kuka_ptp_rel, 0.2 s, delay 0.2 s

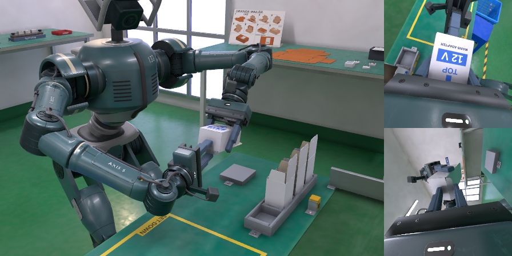R joints 86 38 -109 68 18 79 -23, 507 -85 175, -25 96 13, -3 13 -99, 28. L joints 97 32 -92 99 -75 46 -12, 494 -37 172, 17 -69 -70, -97 -25 0, 63. Torso joints 252. Base. Camera 1119 -759 589, -65 66 -36, 71 70 1

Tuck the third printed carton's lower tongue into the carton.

R: PTP_REL {A1 2.17, A2 0.89, A3 -0.91, A4 0.84, A5 -1.92, A6 -1.03, A7 1.49}
R: GRIP(27.3)
L: GRIP(59.8)
